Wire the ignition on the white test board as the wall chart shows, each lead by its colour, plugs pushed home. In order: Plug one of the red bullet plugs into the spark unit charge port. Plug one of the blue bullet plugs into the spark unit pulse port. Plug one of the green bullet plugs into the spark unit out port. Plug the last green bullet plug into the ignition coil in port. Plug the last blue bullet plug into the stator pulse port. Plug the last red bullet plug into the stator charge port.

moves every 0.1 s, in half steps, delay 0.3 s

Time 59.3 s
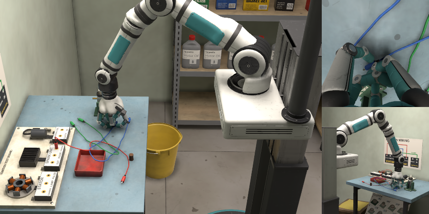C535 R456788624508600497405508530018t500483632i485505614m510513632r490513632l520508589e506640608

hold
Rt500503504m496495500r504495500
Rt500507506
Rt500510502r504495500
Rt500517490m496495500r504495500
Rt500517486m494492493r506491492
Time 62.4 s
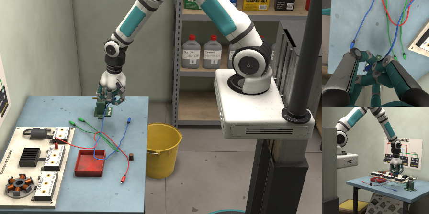C535 R454755622485599499417488555006t500493634i485505613m506509631r493513633l520508589e527614602

R464486452494540536500
R466496456494536530500
R466502456494536528500
R460506450494540532500
R456510444494544538500
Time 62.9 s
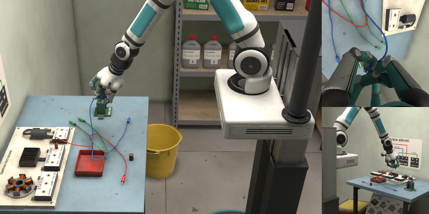C535 R443745610451586510460467585006t500493634i485505613m506509631r493513633l520508589e533607592

R452510440496544542500
R450512438496542544500
R450514436496540544500
R448514436498540546500
R446514436498538548500
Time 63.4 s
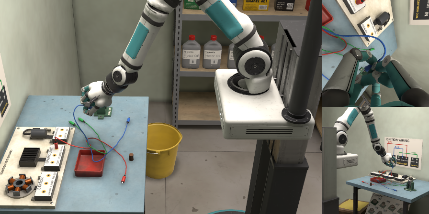C535 R429746596432567531508466594006t500493634i485505613m506509631r493513633l520508589e521616578

R446520434496534550500
R444530432496530550500
R444542434496524544500
R452558446496514526500
R466568462498504510500
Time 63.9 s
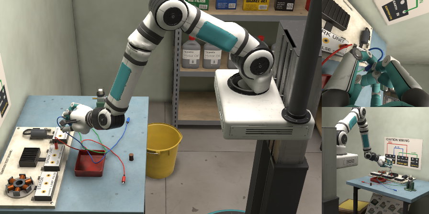C535 R415750580425539554550480584006t500493634i485505613m506509631r493513633l520508589e509635561

R482560480
R494544494
R500522500
R502506502
hold
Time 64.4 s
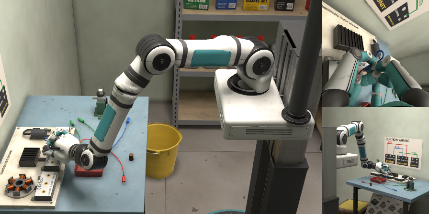C535 R403766567426524563563494577006t500493634i485505613m506509631r493513633l520508589e501665550

hold
hold
hold
R502498504
hold
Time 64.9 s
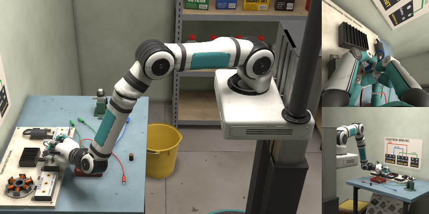C535 R403768567425524562563494578006t500493634i485505613m506509631r493513633l520508589e501665550

R502498504
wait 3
R502500500
R502502500
R502504502
R502504506
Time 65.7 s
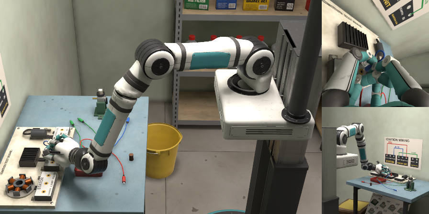C535 R403768567425524562563494578006t500493634i485505613m506509631r493513633l520508589e501665550

R502504506
R502502506
R502504506
R504506504
R508508502
